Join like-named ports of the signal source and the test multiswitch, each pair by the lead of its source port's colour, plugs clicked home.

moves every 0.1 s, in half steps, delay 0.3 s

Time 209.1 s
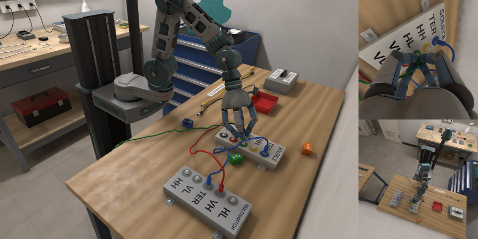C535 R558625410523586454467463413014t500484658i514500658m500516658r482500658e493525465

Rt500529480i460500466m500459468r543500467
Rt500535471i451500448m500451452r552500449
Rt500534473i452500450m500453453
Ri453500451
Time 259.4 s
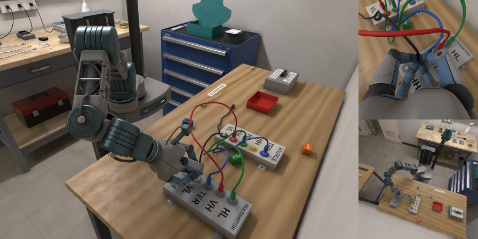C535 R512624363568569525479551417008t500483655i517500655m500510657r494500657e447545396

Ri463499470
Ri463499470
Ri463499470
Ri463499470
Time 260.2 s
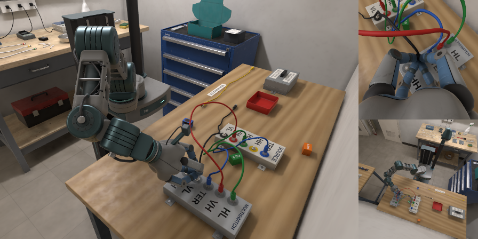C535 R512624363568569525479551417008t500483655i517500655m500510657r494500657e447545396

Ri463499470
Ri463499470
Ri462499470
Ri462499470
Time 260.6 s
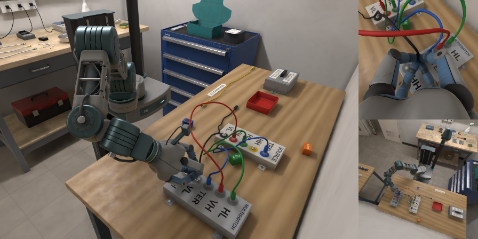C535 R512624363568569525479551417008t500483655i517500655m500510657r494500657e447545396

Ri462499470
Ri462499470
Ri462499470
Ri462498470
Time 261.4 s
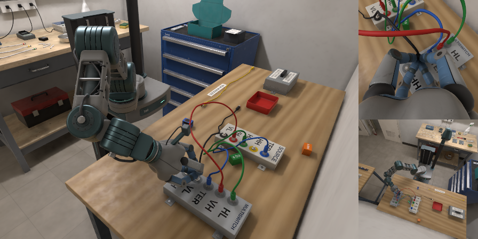C535 R512624363568569525479551417008t500483655i517500655m500510657r494500657e447545396

R500520500i462498470
R500518500t500523487i462498469m500459464r539500465
R500518500500500500500t500526484i458498463m500456458r543500458
R503518499t500529480i455499457m500452451r546500451
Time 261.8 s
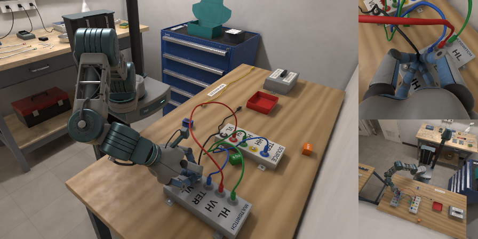C535 R511628363568569525482549415008t500483655i516500655m500510657r494500657e447547395

R503518499t500531478i453499453m500451446r547500447
R502518501t500531476i456500458
R500516500
R501518498
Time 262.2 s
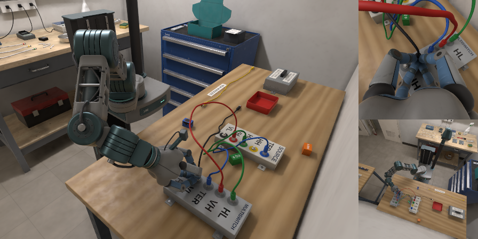C535 R511629363569568525482549415006t500484654i515500654m500509657r495500656e447548394

R503520499
hold
R503520499502502504500
hold
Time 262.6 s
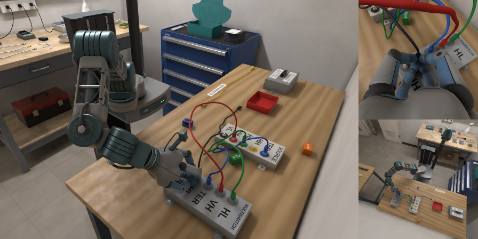C535 R511630363569568525483549415006t500484654i515500654m500509657r495500656e447548394

hold
hold
hold
hold
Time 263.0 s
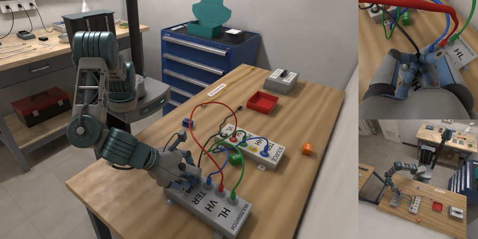C535 R511630363570567525483550415006t500484654i515500654m500509657r495500656e447548393

hold
hold
hold
hold
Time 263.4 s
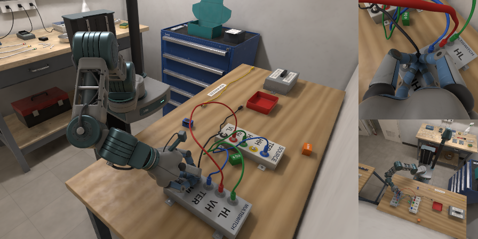C535 R511630363570567525483550415006t500484654i515500654m500509657r495500656e447548393

hold
hold
hold
hold
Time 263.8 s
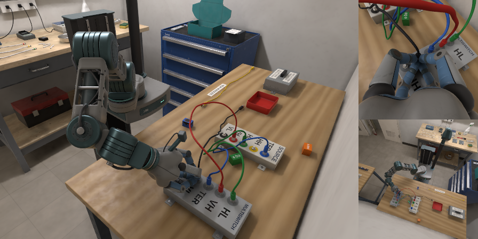C535 R511630363570567525483550415006t500484654i515500654m500509657r495500656e447548393

hold
hold
hold
hold
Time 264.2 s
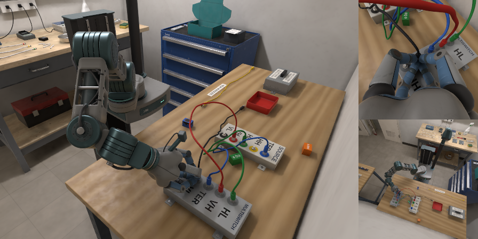C535 R511630363570567525483550415006t500484654i515500654m500509657r495500656e447548393

hold
hold
hold
hold
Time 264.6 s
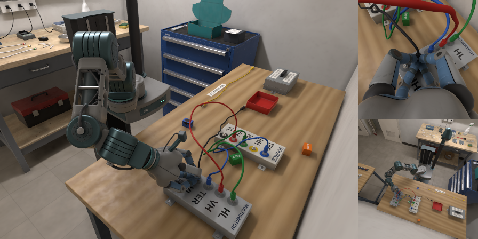C535 R511630363570567525483550415006t500484654i515500654m500509657r495500656e447548393

hold
hold
hold
hold
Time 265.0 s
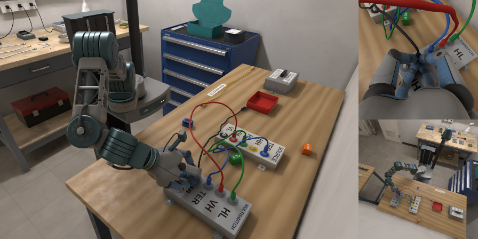C535 R511630363570567525483550415006t500484654i515500654m500509657r495500656e447548393

hold
hold
hold
hold
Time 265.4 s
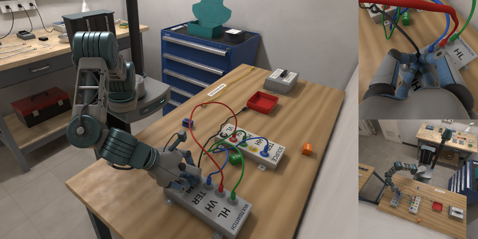C535 R511630363570567525483550415006t500484654i515500654m500509657r495500656e447548393

hold
hold
hold
hold
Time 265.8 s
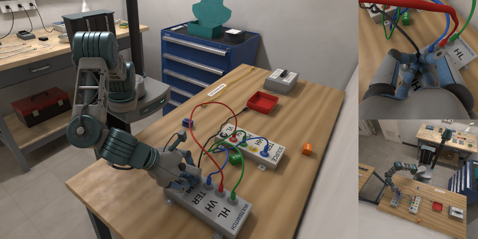C535 R511630363570567525483550415006t500484654i515500654m500509657r495500656e447548393

hold
hold
hold
hold
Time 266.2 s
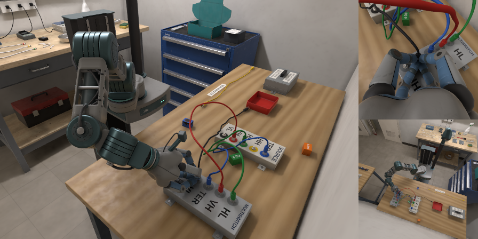C535 R511630363570567525483550415006t500484654i515500654m500509657r495500656e447548393

hold
hold
hold
hold
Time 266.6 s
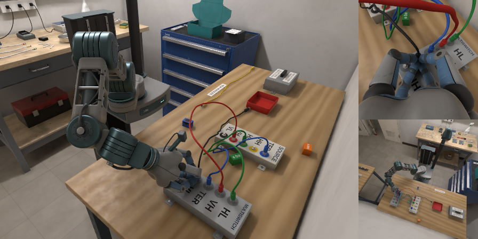C535 R511630363570567525483550415006t500484654i515500654m500509657r495500656e447548393

hold
hold
hold
hold
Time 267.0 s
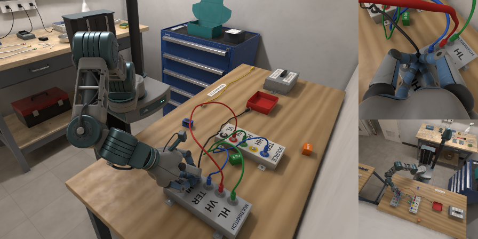C535 R511630363570567525483550415006t500484654i515500654m500509657r495500656e447548393

hold
hold
hold
hold
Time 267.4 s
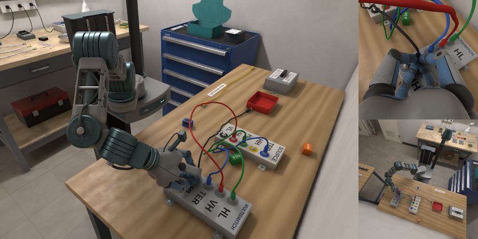C535 R511630363570567525483550415006t500484654i515500654m500509657r495500656e447548393

hold
hold
hold
hold
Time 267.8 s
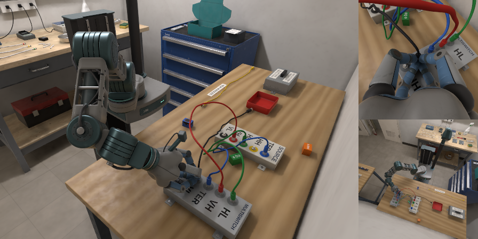C535 R511630363570567525483550415006t500484654i515500654m500509657r495500656e447548393

hold
hold
hold
hold
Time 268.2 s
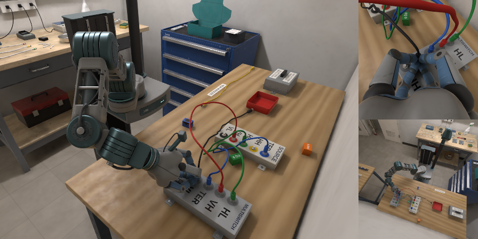C535 R511630363570567525483550415006t500484654i515500654m500509657r495500656e447548393

hold
hold
hold
hold
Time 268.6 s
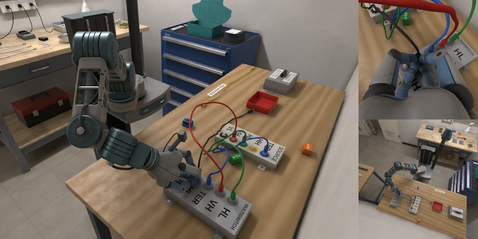C535 R511630363570567525483550415006t500484654i515500654m500509657r495500656e447548393

hold
hold
hold
hold
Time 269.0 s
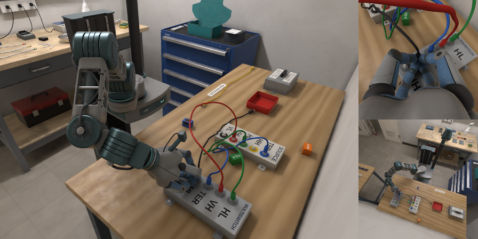C535 R511630363570567525483550415006t500484654i515500654m500509657r495500656e447548393

hold
hold
hold
hold
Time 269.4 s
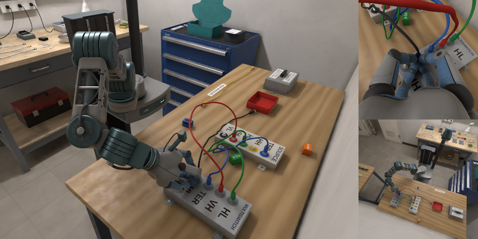C535 R511630363570567525483550415006t500484654i515500654m500509657r495500656e447548393

hold
hold
hold
hold
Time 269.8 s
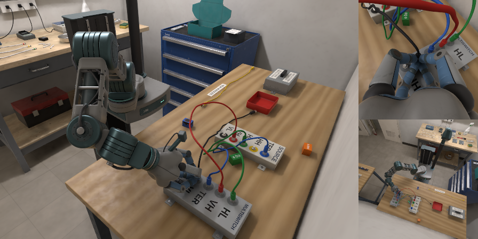C535 R511630363570567525483550415006t500484654i515500654m500509657r495500656e447548393

hold
hold
hold
hold
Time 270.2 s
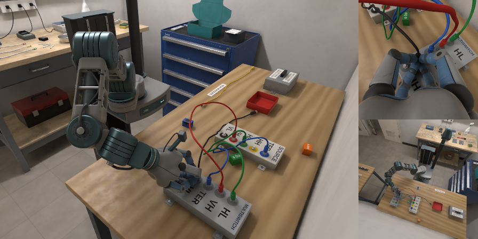C535 R511630363570567525483550415006t500484654i515500654m500509657r495500656e447548393

hold
hold
hold
hold
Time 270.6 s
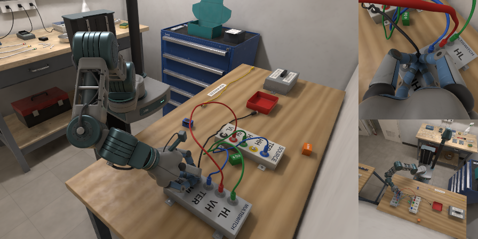C535 R511630363570567525483550415006t500484654i515500654m500509657r495500656e447548393

hold
hold
hold
hold
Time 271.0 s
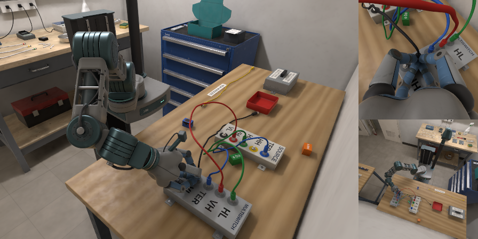C535 R511630363570567525483550415006t500484654i515500654m500509657r495500656e447548393

hold
hold
hold
hold
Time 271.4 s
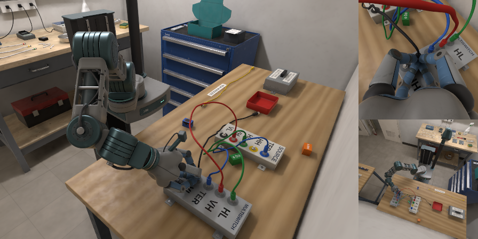C535 R511630363570567525483550415006t500484654i515500654m500509657r495500656e447548393

hold
hold
hold
hold
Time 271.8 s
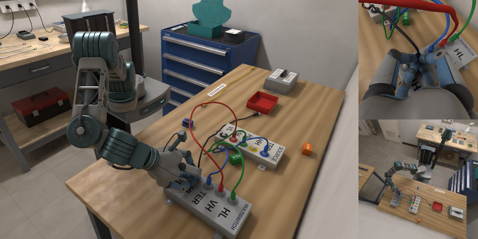C535 R511630363570567525483550415006t500484654i515500654m500509657r495500656e447548393

hold
hold
hold
hold
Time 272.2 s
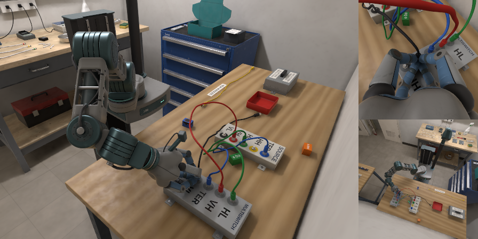C535 R511630363570567525483550415006t500484654i515500654m500509657r495500656e447548393

hold
hold
R502510501502500505500t500529479i458500463m500453452r544500453
R502502504t500516490i474500482m500471475r525500477
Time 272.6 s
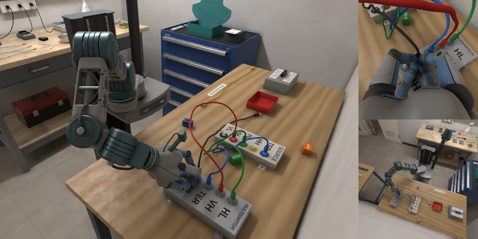C535 R511630363570567525483550415006t500484654i515500654m500509657r495500656e447548393

R501500503t500498500i499500499m500501495r495500497
R497500501t500490503i511500503m500516500r480500501
R486496497t500489504i512500504r481500503
R471490490t500490504i512500504
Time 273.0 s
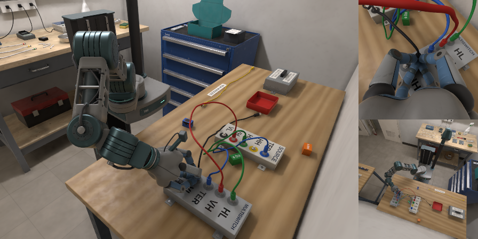C535 R511630363569568525482550415008t500484654i515500654m500511656r493500655e447547394

R456480484t500496502i506500502m500507502
R453470482501502503500t500501500i501500500r495500501
R452448491498504508500t500502499i498500499m500501500r498500500
R454426504496506511500
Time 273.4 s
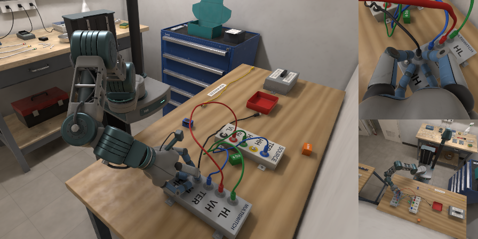C535 R506627361568568526482550415033t500472658i528500658m500525657r475500657e444548394

R446408529488504516500r501500500
R439402555482500520500
R439400587476494518500
R444402611471488518500
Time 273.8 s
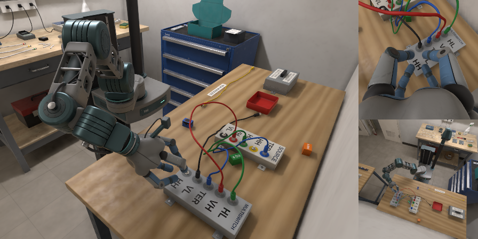C535 R495613361564574520475544414032t500474657i526500657m500526657r474500657e439538403

R466414625472480514500
R494432632472472509500
R528458629476466502500
R555478621476462498500e504512615
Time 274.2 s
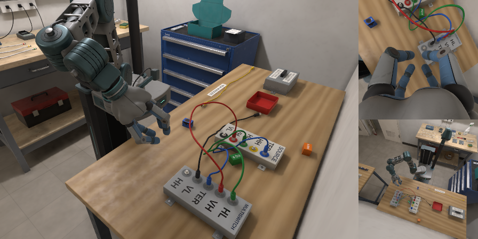C535 R484593382553584508477523405032t500474657i526500657m500526657r474500658e438524437

R579492612478460494500
R591500602479460493500
R602504592478460490500
R607504586478460490500
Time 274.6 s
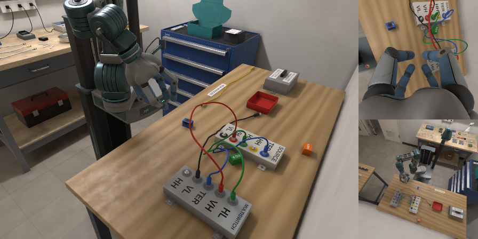C535 R493587407552585504502504400032t500474657i526500657m500526657r474500658e439526463

R610502581478462490500
R613504576479464488500
R616514571480464486500
R617528566480462486500
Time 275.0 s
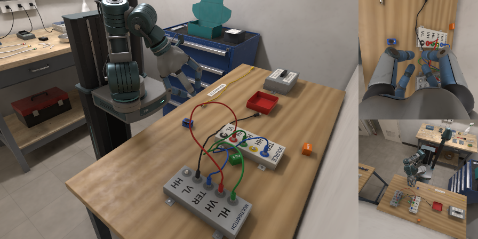C535 R515588426556583506529488405032t500474657i526500657m500526657r474500658e440531474

R618552563481460485500
R620572559483458481500
R620588557487458479500
R621596555489458480500
